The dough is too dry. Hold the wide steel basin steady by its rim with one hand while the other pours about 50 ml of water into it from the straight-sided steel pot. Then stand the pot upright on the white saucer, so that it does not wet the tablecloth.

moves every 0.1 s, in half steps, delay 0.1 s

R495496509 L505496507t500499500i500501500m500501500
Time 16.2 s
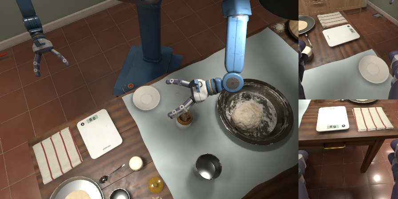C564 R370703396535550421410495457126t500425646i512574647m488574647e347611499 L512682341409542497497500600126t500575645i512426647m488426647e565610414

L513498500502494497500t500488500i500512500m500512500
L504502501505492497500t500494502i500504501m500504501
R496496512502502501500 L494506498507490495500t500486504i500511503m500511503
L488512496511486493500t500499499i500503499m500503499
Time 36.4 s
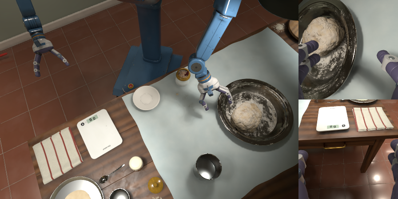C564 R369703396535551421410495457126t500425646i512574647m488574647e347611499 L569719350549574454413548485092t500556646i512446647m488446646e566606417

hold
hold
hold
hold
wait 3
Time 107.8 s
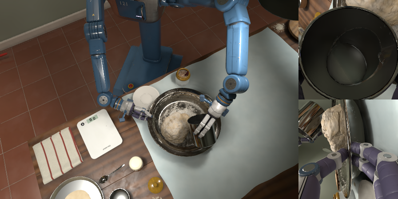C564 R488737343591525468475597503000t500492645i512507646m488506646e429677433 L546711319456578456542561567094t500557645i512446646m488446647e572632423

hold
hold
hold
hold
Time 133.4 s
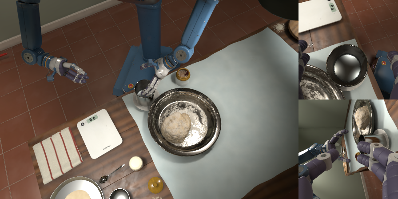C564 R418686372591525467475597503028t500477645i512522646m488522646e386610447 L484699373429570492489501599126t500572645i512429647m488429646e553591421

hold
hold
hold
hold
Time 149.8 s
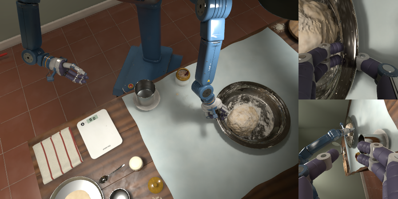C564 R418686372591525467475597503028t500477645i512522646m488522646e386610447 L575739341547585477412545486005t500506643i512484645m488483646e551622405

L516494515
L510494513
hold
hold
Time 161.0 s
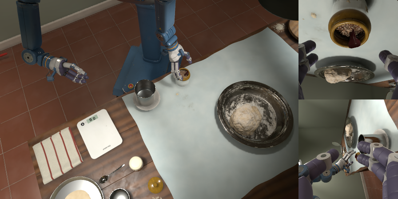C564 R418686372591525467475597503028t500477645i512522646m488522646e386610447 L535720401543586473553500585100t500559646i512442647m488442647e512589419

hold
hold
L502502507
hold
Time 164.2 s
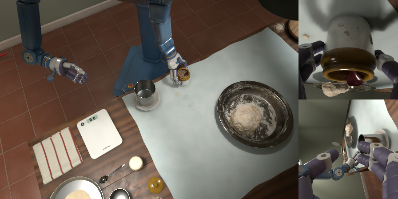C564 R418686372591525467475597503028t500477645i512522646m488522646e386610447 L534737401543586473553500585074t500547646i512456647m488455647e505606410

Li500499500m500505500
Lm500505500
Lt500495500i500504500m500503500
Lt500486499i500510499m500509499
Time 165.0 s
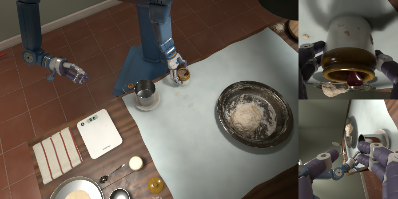C564 R418686372591525467474597503028t500477645i512522646m488522646e386610447 L534737401543586473553500585069t500545645i512458647m488460646e505607410

hold
hold
L502498504
L502490504
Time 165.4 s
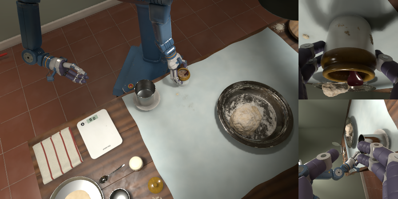C564 R418686372591525467474597503028t500477645i512522646m488522646e386610447 L534737401543586473553500585069t500545645i512459647m488460646e505607410

L501480498
L501468488500502497500
L499462472498504499500
L500458449500510500500
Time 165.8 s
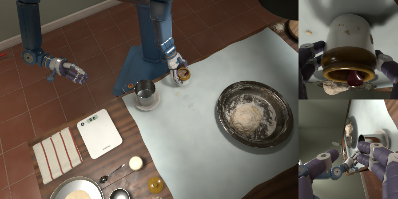C564 R418686372591525467475597503028t500477645i512522646m488522646e386610447 L534734399544586473553500585069t500545645i512459647m488460646e507603412

L499462430500518500500
L501472422498528499500
L501482424498534499500
L502488430498538499500
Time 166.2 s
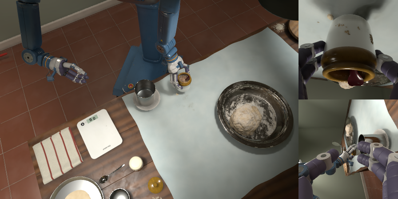C564 R418686372591525467474597503028t500477645i512522646m488522646e386610447 L533727385540586467563500577068t500545645i512459647m488460646e518596413

L501490434498538499500
L503494438500538500500
L501496434500538500500
L501502427498538499500
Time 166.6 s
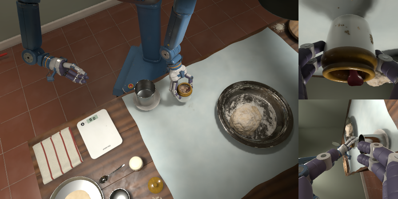C564 R418686372591525467475597503028t500477645i512522646m488522646e386610447 L532726370529586458582500558068t500545645i512459647m488460646e532596412

L501508424498534499500
L501514424500526500500
L502518430500518500500
L502522446
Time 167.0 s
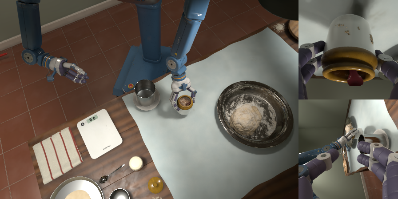C564 R418686372591525467474597503028t500477645i512522646m488522646e386610447 L532728353519586453593500537068t500545645i512459647m488460646e539601410

L501522463
L500520477
L500516490
L503516500
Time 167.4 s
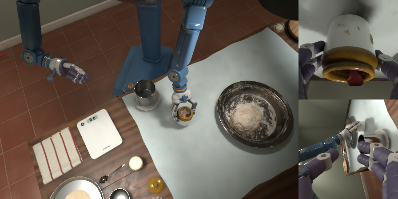C564 R418686372591525467474597503028t500477645i512522646m488522646e386610447 L531733342517586452594500533068t500545645i512459647m488460646e535608406

L503514505
L504510508
L505506509
hold
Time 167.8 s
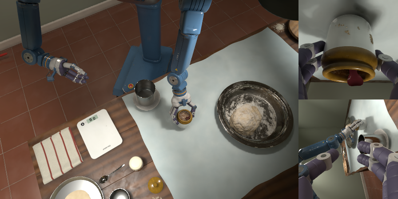C564 R418686372591525467474597503028t500477645i512522646m488522646e386610447 L531737340517586452594500533068t500545645i512459647m488460646e534611405

hold
hold
hold
hold
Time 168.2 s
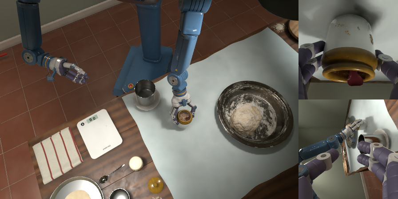C564 R418686372591525467474597503028t500477645i512522646m488522646e386610447 L531737340516586452594500533068t500545645i512459647m488460646e534612405

Rt500489500i500512500m500512500 L504500511t500488499i500510499m500510499
Rt500477500i500524500m500524500 Lt500499500i500501500m500501500
Rt500467500i500533500m500534500 Lt500502500i500498500m500498500
Rt500463500i500537500m500538500 Lt500504500i500496500m500496500
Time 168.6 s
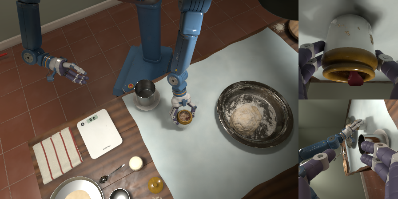C564 R418686372591525467475597503048t500467645i512532647m488532647e386610447 L531737340517586452594500533070t500546645i512458647m488460647e534612404

Rt500471500i500531499m500531499 Lt500508500i500490500m500489500
Ri500519499 Lt500522500i500479500m500476500
Lt500525500i500473500m500471500
Rt500495499 Lt500518500i500480500m500480500
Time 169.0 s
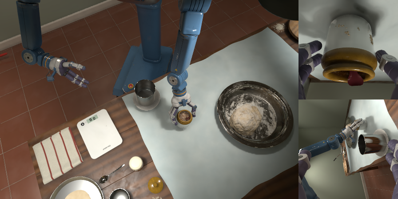C564 R418686372591525467475597503126t500428646i512572647m488572647e386610447 L531737340517586452594500533092t500557646i512447647m488448647e534612405

Rt500498499m500501500 Li500489499m500490499
Rt500499500 Lt500503499
hold
Lt500501500
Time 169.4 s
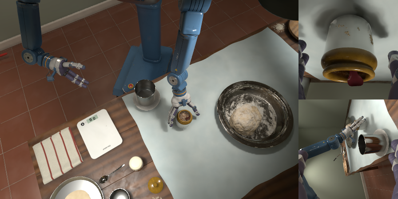C564 R418686372591525467475597503126t500425645i512574646m488574646e386610447 L531737340517586452594500533126t500575646i512427647m488427647e534612405

hold
hold
Lt500499500
hold
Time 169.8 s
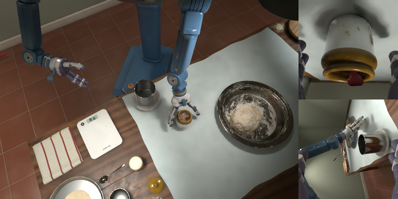C564 R418686372591525467475597503126t500425646i512574646m488574646e386610447 L531737340517586452594500533126t500576646i512426647m488427647e534612405

L505496509
L505486509
L504470511
L505448514
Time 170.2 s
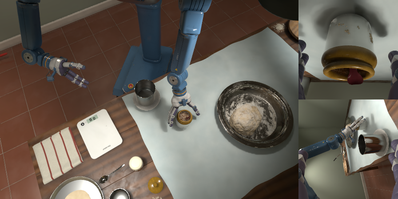C564 R418686372591525467475597503126t500425646i512574646m488574646e386610447 L531736340517586452594500533126t500575646i512426647m488427647e534611405

L503426515
L502412520
L501404524
L498400529
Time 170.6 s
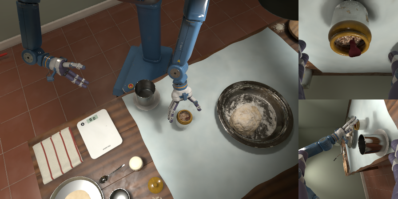C564 R418686372591525467475597503126t500425646i512574646m488574646e386610447 L531722341516586451594501533126t500575646i512426647m488427647e538600411

L497406533
L497418533
L498436529
L500458523
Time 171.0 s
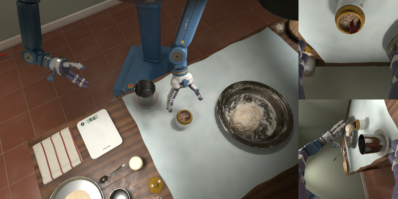C564 R418686372591525467475597503126t500425646i512574646m488574646e386610447 L529702346516586451594501533126t500575646i512426647m488427647e544586422

L502480517
L504492511
hold
hold
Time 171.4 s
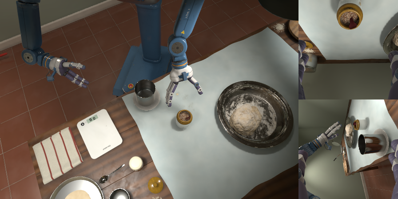C564 R418686372591525467475597503126t500425646i512574646m488574646e386610447 L528696349517586451594500533126t500575646i512426647m488427647e544581426

hold
hold
hold
hold
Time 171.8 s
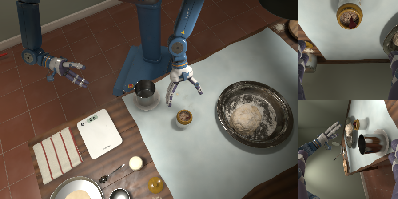C564 R418686372591525467475597503126t500425646i512574646m488574646e386610447 L528696349517586452594500533126t500575646i512426647m488427647e544581426

hold
hold
hold
hold
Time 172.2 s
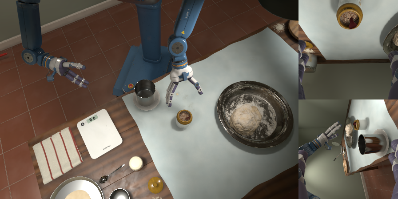C564 R418686372591525467475597503126t500425646i512574646m488574646e386610447 L528696349517586452594500533126t500575646i512426647m488427647e544581426

hold
hold
hold
hold
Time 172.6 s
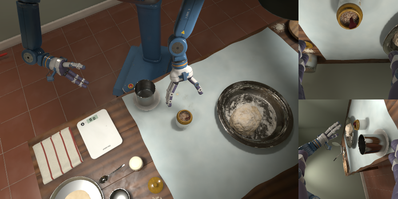C564 R418686372591525467475597503126t500425646i512574646m488574646e386610447 L528696349517586452594500533126t500575646i512426647m488427647e544581426

hold
hold
hold
hold
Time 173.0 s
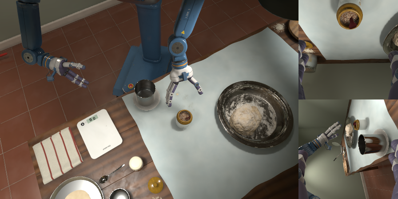C564 R418686372591525467475597503126t500425646i512574646m488574646e386610447 L528696349517586452594500533126t500575646i512426647m488427647e544581426

hold
hold
hold
hold
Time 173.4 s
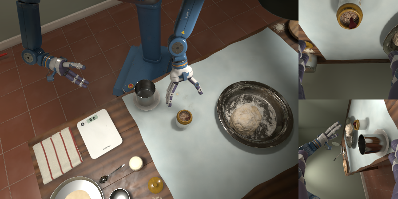C564 R418686372591525467475597503126t500425646i512574646m488574646e386610447 L528696349517586452594500533126t500575646i512426647m488427647e544581426

hold
hold
hold
hold
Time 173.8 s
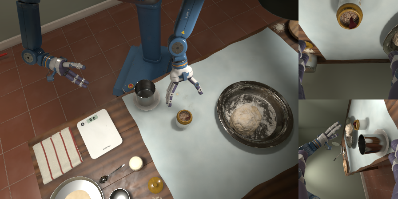C564 R418686372591525467475597503126t500425646i512574646m488574646e386610447 L528696349517586452594500533126t500575646i512426647m488427647e544581426

done
